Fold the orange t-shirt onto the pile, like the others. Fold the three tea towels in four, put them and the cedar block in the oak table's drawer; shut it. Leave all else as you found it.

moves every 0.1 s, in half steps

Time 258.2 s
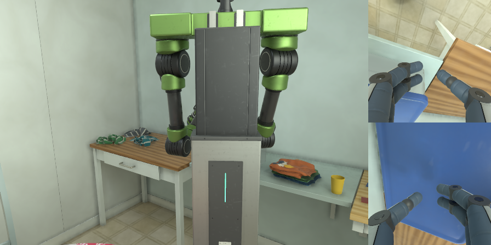C511 R583600670503596528463527411022t500480646i512519646m488519647e589585562 L514606641502597524407493536022t500520645i512481647m488482647e489590553

B508538471
B510547464
B511554459
B512559453
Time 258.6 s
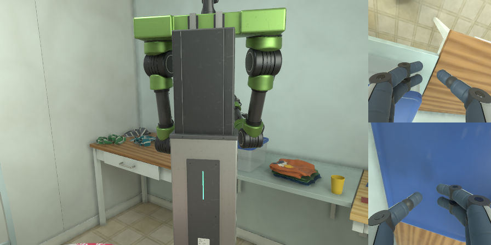C511 R579600673506596527455527415022t500480646i512519646m488519647e576585564 L507607650505597523411494545022t500520645i512481647m488482647e475590564

B514563450
B515567447
B515569445
B515569445
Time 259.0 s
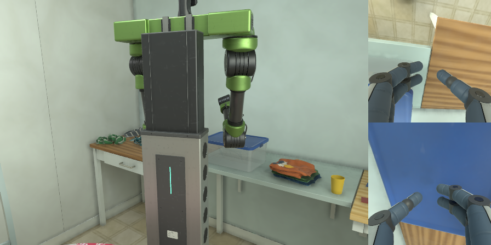C511 R575600674510596526442527423022t500480646i512519646m488519647e556585567 L501606662509597522419494558022t500520645i512481647m488482647e457590583

B515568446
B515565449
B513561451
B512555456
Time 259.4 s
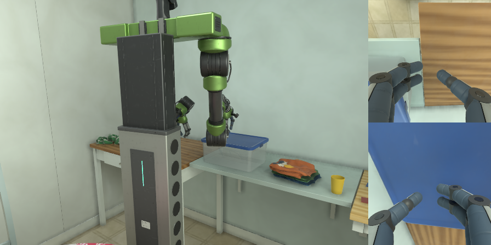C511 R571600677514596524432527432022t500480646i512519646m488519647e536585574 L496606677512597521429494570022t500520645i512481647m488482647e441590604

B510548461
B508540468
B506532475
B504523483
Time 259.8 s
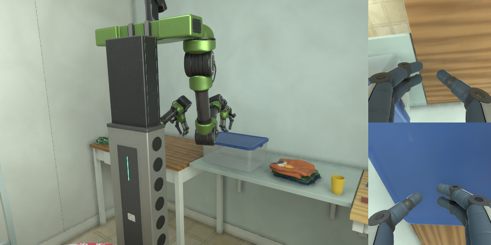C511 R569600679516596522425527439022t500480646i512519646m488519647e525585579 L495606686514597519436494576022t500520645i512481647m488482647e433590619

B502512491
L502498496 B500505497
B500507499
B501515498
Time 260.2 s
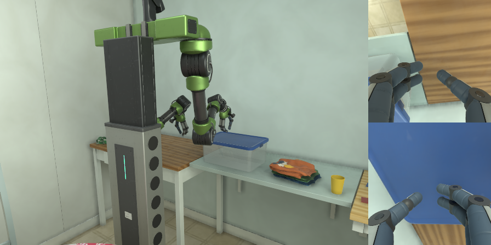C511 R569600679516596522424527440022t500480646i512519646m488519647e522585581 L494606687514597519437494577022t500520645i512481647m488482647e430590622

B502525497
B502534496
B502542495
B503548494
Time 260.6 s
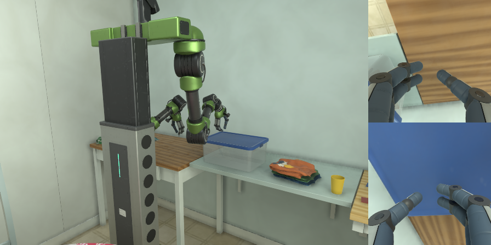C511 R560600687516596522424527441022t500480646i512519646m488519647e512585589 L486606695514597519438494578022t500520645i512481647m488482647e421590631

B504554493
B504559492
B504563492
B504566492
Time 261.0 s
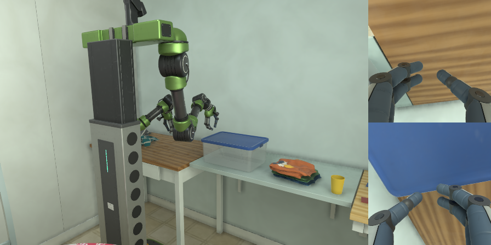C511 R545600699517596522422527443022t500480646i512519646m488519647e494585603 L470606710515597519440494579022t500520645i512481647m488482647e404590647

B505570492
B505572491
B505572491
B504571491
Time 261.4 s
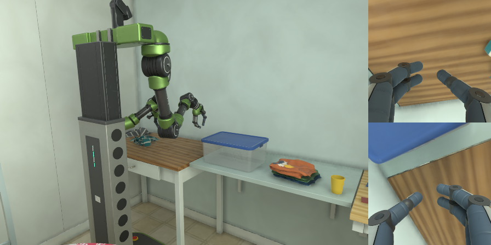C511 R525600717518596521421527445022t500480646i512519646m488519647e473585621 L451606729515597518442494581022t500520645i512481647m488482647e384590667

B504569491
B504566491
B504562492
B504558493
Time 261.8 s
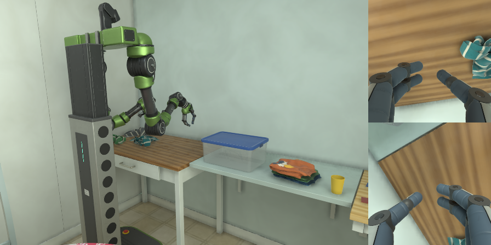C511 R509600731518596521420527447022t500480646i512519646m488519647e453585638 L435606745516597518443494582022t500520645i512481647m488482647e365590687

B504553494
B503546494
B502539495
B502531496
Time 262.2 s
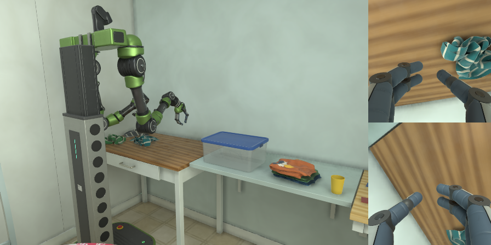C511 R495600745519596520419527448022t500480646i512519646m488519647e439585651 L421607760516597517445494583022t500520645i512481647m488482647e352590701

B501523497
B501514498
B500507499
B501508500
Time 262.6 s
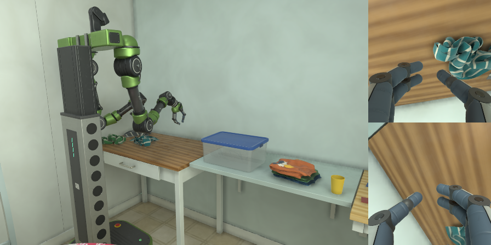C511 R490600749519596520418527449022t500480646i512519646m488519647e434585655 L417606765516597517446494584022t500520645i512481647m488482647e347590706

B503517501
B506530501
B507543501
B509553501
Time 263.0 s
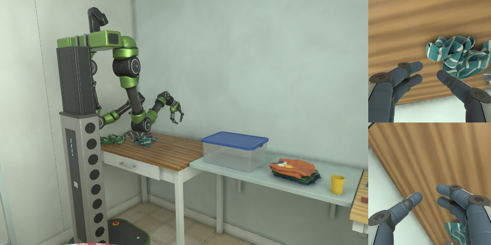C511 R485600757518596521418527449022t500480646i512519646m488519647e427585664 L412606772516597518445493584022t500520645i512481647m488482647e341590715

B510560502
B511563502
B510564502
B510562502
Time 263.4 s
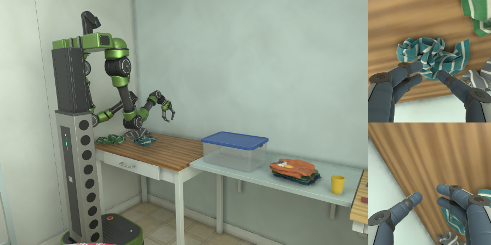C511 R467600779518596521419527448022t500480646i512519646m488519647e411585685 L394606794516597518445494583022t500520645i512481647m488482647e324590735

B510558502
B509551501
B507542501
B505531501
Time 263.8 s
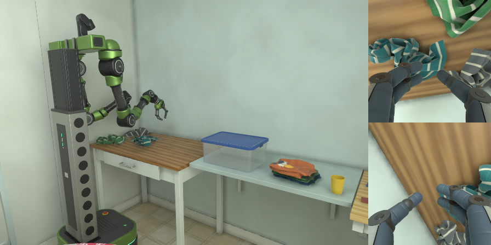C511 R454600795519596520419527448022t500480646i512519646m488519647e397585702 L380607810516597518445494583022t500520645i512481647m488482647e310590752

B503519501
hold
hold
hold
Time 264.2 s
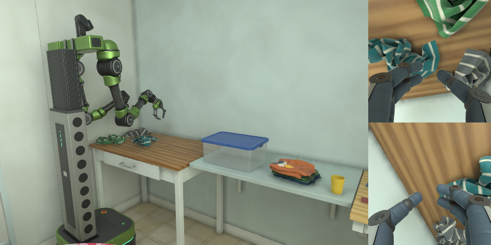C511 R450600800518596521419527448022t500480646i512519646m488519647e394585706 L376606815516597518444494583022t500520645i512481647m488482647e307590756

hold
hold
hold
hold
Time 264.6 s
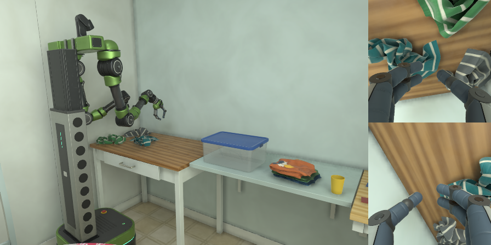C511 R450600800518596521419527448022t500480646i512519646m488519647e394585706 L376606815516597518444494583022t500520645i512481647m488482647e307590756

hold
hold
R490528527497490502500t500501500 L497520511497498502500i500501500
R480556556490482503500 L494540525494496506500m500501500
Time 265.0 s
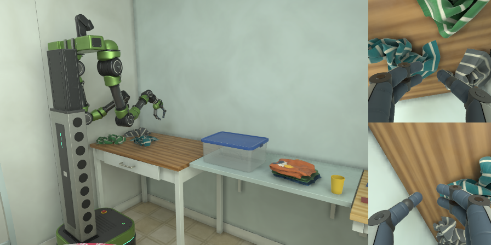C511 R450601801518596521419526447022t500480646i512519646m488519647e394585707 L376607815516597518444494583022t500520645i512481647m488482647e307590756

R471578580487474505500t500504498i500497499m500497499 L491558536491494508500t500499500
R470584586485472506500t500501500i500500501m500499500 L494564536491494508500
R472584577486472508500t500504499i500497499m500497499 L494566534490494506500i500501500
R474582569486472508500t500500501i500499501m500499501 L496566528491494508500m500501500
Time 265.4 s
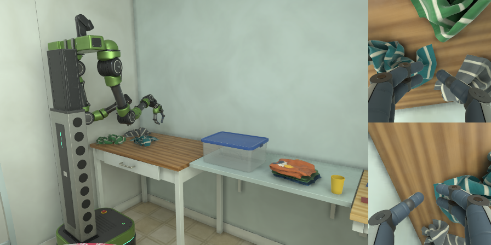C511 R445614814512598514428518433018t500482645i512518647m488517646e396582715 L375617821511599513442496581020t500519645i512482647m488482647e309589758

R475580559488472507500t500505499i500495499m500496499 L498566524491494508500t500496499i500504499m500504499
R478578553487470505500t500499500i500501500m500501500 L499566522491494508500t500499500i500501500m500501500
R480578545487470505500t500499500i500499500m500501500 L501568518491494508500t500496499i500504499m500504499
R482576536488472507500t500499500m500501500 L504570514491494508500t500501500i500499500m500499500
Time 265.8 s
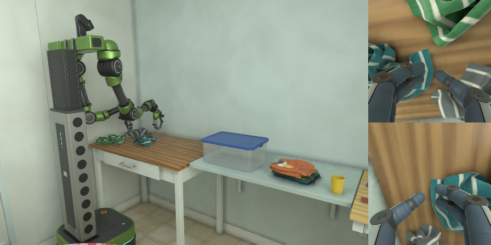C511 R441628824506600508439510421016t500484645i512516646m488516646e398577724 L375628825506600507439498579016t500517645i512484646m488485646e312589760

R482578529488482507500t500500501m500499501 L506572510491494508500t500497499i500502499m500503499
R486576523491490508500i500499500 L508574509492496507500t500501500i500499500m500499500
R487572517492496507500t500505499i500495499m500496499 L508572505492498507500t500496499i500503499m500503499
R490564511t500501500i500499500m500499500 L508566502493500504500t500500501i500500501m500499501
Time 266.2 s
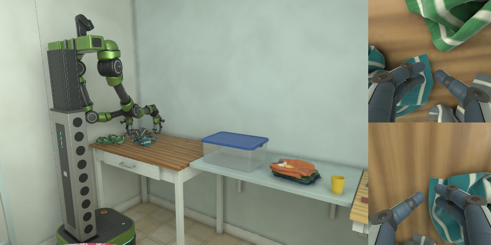C511 R439641828502600501446502416014t500484645i512515646m488515647e400572731 L376641827501600502437499578014t500516644i512485646m488486646e315588763

R491552505498500504500 L508554498t500494498i500505499m500505499
R495540499t500498501 L507540496t500502501i500499501m500499501
R495528496 L504528495t500502501
R496524493t500499500 L501522495
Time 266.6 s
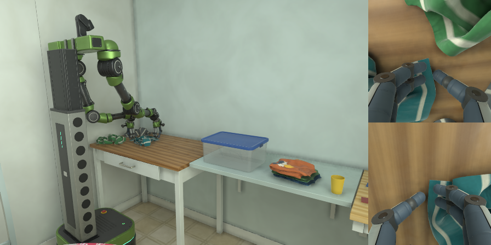C511 R438649829500600500446500416013t500484646i512514646m488515647e401570735 L377649827500600500437500578011t500515645i512486646m488487646e317588764

R497518495 L501518497
R498516497 L501516497m500499500
hold
R499504498
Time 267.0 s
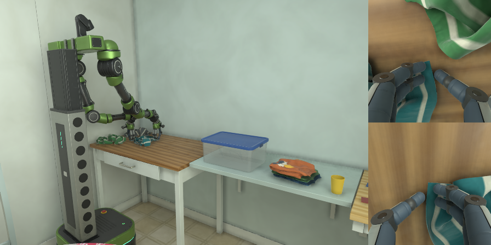C511 R437651829500600500446500416013t500484645i512514646m488515646e401569735 L378651827500600500437500578013t500516645i512486646m488486646e317588764

hold
L499502498
Ri500501500
Ri500501501 Lm500498501
Rt500502499i500499500m500499500 Lt500497499i500501500m500501500
R498502497t500510496i500493498m500493498 L501502497t500489496i500507498m500507498
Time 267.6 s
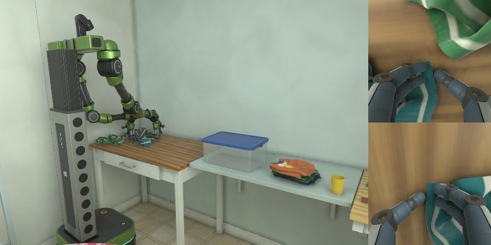C511 R437651829500600500446500416013t500484645i512514646m488515646e402569736 L378651826500600500437500578013t500516645i512486646m488486646e317588764

R497502495t500501500i500500501m500500501 L501500497t500483492i500512495m500512495
Rt500506497i500495498m500495498 L501500495t500478488i500518492m500518492
R497500495t500498502i500500501m500500501 Lt500502503i500500502m500501502
R496500493t500501502i500497501m500497501 L501498495i500497504
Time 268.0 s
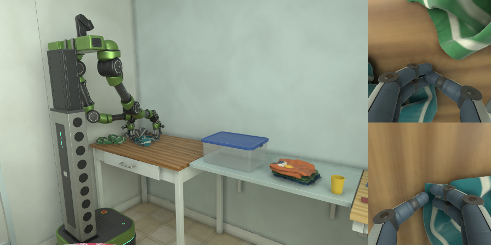C511 R437652828500600500446500416004t500489644i512510645m488510645e401569735 L378652826500600500437500578000t500504641i512494644m488495644e317588764

Ri500499502 Lt500506506i500498504m500498504
Rt500503501i500497501m500497501 Lt500500502i500502501m500502501
Rt500505500i500496501m500496501 Lt500497501i500504501m500503501
Rt500505500i500496500m500496500 Lt500495500i500505500m500504500
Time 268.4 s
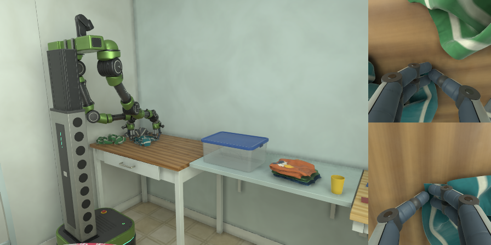C511 R437651828500600500446500416000t500491646i512507647m488507647e401570734 L378651826500600500437500578000t500507646i512495647m488496646e317588764

R498498497t500506500i500495500m500495500 L499496498t500495500i500505500m500504500
R500490496t500507500i500495500m500494500 L499490498t500498499i500502499m500502499
R500480496t500507499i500495500 L499480498t500488494i500510496m500510496
R501468497t500509496i500494498m500494497 L499468498t500478487i500517491m500517491
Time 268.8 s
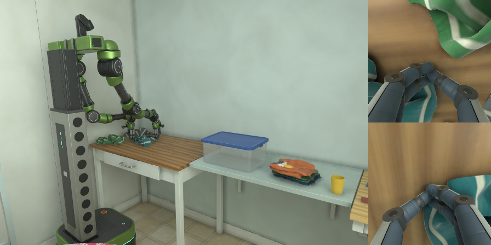C511 R437650828500600500446500416000t500495647i512504648m488504648e401571734 L378650826500600500437500578000t500504645i512498647m488498646e317588764

R499466498t500519490i500485493m500486493 L499466498t500474483i500521488m500521488
Rt500527483i500479488m500479488
Rt500527482i500478487m500479488 Lt500478486
R499496498i500479488 Lm500518490
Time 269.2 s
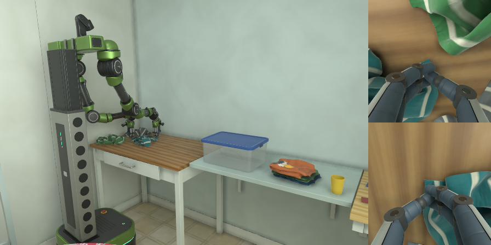C511 R437646828500600500446500416000t500500644i512501646m488501646e400571732 L378646826500600500437500578000t500500643i512500646m488500645e317588764

Rt500523485
Rt500495502i500503501m500503501 Lt500499500i500501499m500501499
hold
Ri500503500 Lt500499500i500500499m500500499
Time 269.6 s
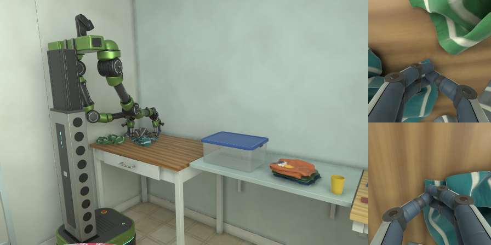C511 R437646828500600500446500416000t500497645i512503647m488503647e400571732 L378646826500600500437500578000t500502644i512497646m488497646e317588764

Rt500497500i500502500 Lt500498499i500502499m500502499
Rm500501500 Lt500499499i500502499m500502499
Lt500501500i500500499m500500501
Rt500499500i500501500m500501500 Lt500502500i500499500m500499500
Rm500500499
hold
Rt500500499i500501500 Li500501500m500501500
Ri500500499 Lm500501500
Lm500501500
R498502497497502502500i500501500 L497498499i500499500m500499500
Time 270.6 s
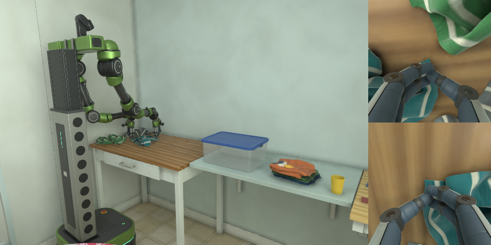C511 R437646828500600500446500416000t500496643i512503645m488503645e400571732 L378646826500600500437500578000t500504644i512497646m488497646e317588764

R492510495491506505500t500496501i500504501m500504501 L495496503497500499500t500503500i500497500m500496500
R489518493488508507500t500491501i500509501m500509501 L492496507496500498500t500508501i500492501m500492501
R490524494t500488502i500511502m500511502 L490496511t500511501i500490501m500490501
R492524495495502503500t500491501i500508501m500508501 L488498512495500496500t500510501i500491501m500491501
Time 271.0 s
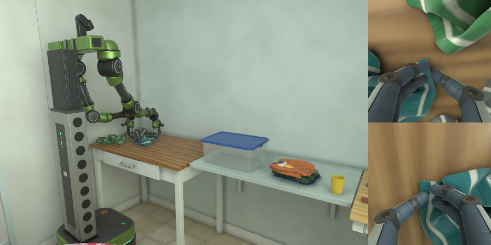C511 R435650827496600495443494418007t500487645i512511647m488511647e401569736 L377646827501600498437502578005t500512645i512490647m488489647e317588764

R496518498t500496501 L487498510495498496500t500505500i500495500m500495500
R498510497t500497500i500504500m500504500 L489496509t500502501m500498500
R499504494502500499500 Lt500500501
R497502490t500495500i500505500m500504500
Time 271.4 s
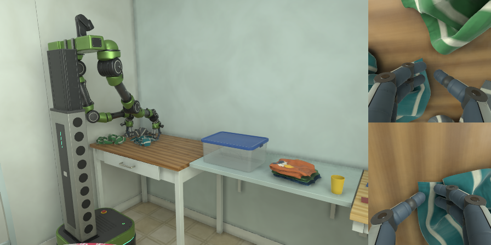C511 R435651827496600495443494418014t500484645i512515647m488516647e401568737 L376646829503600496437505577012t500515646i512486647m488486647e316588765

R497502490502500499500i500503500 Lt500499500i500501500m500501500
R495502491t500493501i500505500m500504500 Lt500499500
R495500491t500493501i500503500 Lt500499500
R494500490t500491501i500505500m500505500
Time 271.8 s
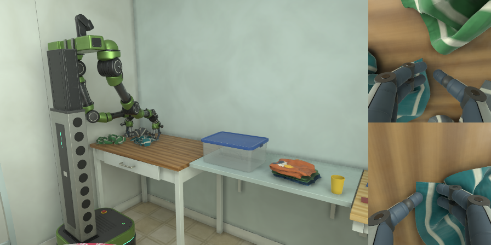C511 R434651826497600496443495418023t500480645i512519647m488519647e401569735 L376646829503600496437505577010t500514646i512487647m488487647e316588765

R494500490t500491501i500504500
R495502491502500499500t500492501
R496504493507500496500
R497504495510500494500
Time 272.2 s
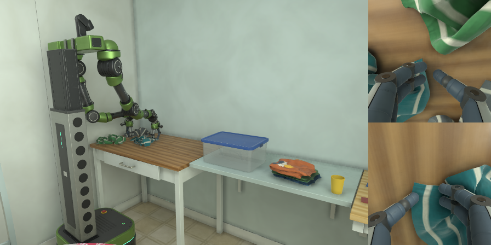C511 R434651825498600497443497418031t500474645i512523647m488522647e400571733 L376646829503600496437505577010t500514646i512487647m488487647e316588765

hold
R500504496t500497501m500501500
Rt500502500i500498500m500498500
Rt500509497i500494498m500494498
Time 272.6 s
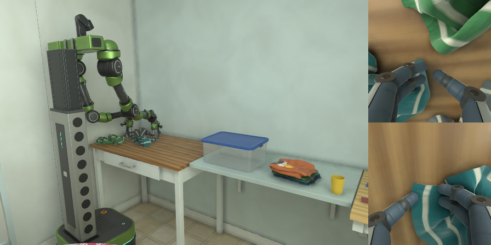C511 R434651825500600500443500418031t500473646i512522646m488521646e399573730 L376646829503600496437505577010t500514646i512487647m488487647e316588765

Rt500515495i500490497m500489497
hold
Rt500505499i500496499m500496499
Rt500499502i500499501m500499501
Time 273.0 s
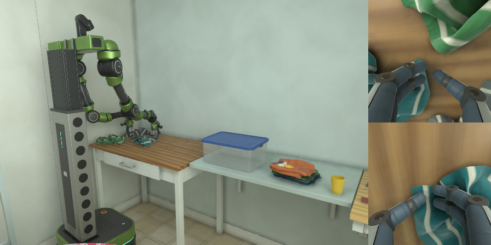C511 R434652825500600500443500418011t500485642i512513644m488513644e399573730 L376646829503600496437505577010t500514646i512487647m488487647e316588765

Rm500501501
Rt500497502i500501502
R499500498m500501501
hold
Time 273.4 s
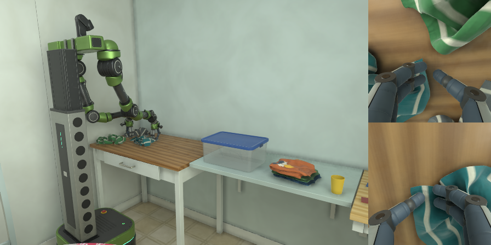C511 R434652825500600500443500418013t500484644i512513645m488513645e399573730 L376646829503600496437505577010t500514646i512487647m488487647e316588765

R500498500t500497501i500502501m500501501
R499494503
R499492503
Rt500498501m500501501
R498496501
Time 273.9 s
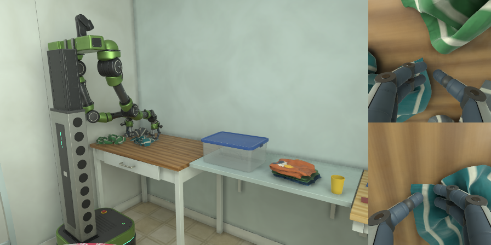C511 R434651825500600500443500418016t500481644i512515646m488514646e399573731 L376646829503600496437505577010t500514646i512487647m488487647e316588765

R499500498t500499501i500504501m500505501
R499504498t500495501i500508501m500508500
hold
R499504498i500506500m500506500
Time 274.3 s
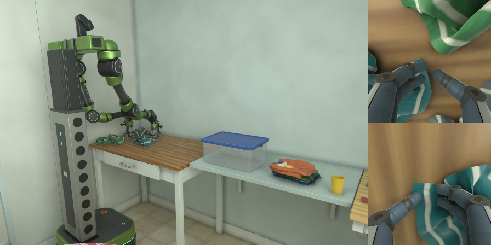C511 R434651825500600500443500418025t500477646i512519646m488520646e399573731 L376646829503600496437505577010t500514646i512487647m488487647e316588765

Ri500505500
Rt500499500i500505501m500503501
Rm500503501
hold
Rt500499500i500504501m500504501
Rt500501499i500501500m500501500
Rt500511496i500493498m500493498
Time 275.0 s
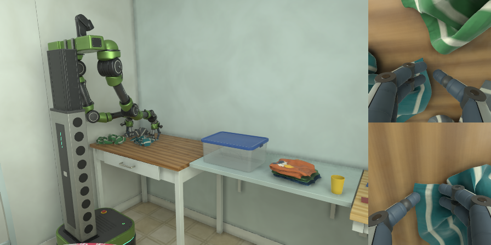C511 R434651826500600500443500418029t500477645i512522646m488522646e399573731 L376646829503600496437505577010t500514646i512487647m488487647e316588765

Rt500520493i500486496m500486496
Rt500524489i500481494m500481493
Rt500519491i500484494m500483494
Rt500509497i500491497m500490497
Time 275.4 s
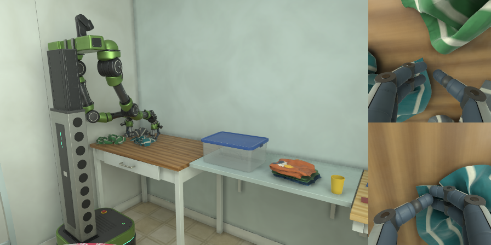C511 R434652825500600500443500418000t500497637i512507641m488508641e399573731 L376646829503600496437505577010t500514646i512487647m488487647e316588765

Rt500501502i500498501m500496500
Rt500485508i500511506m500511506
Rt500486508i500508505m500509505
hold
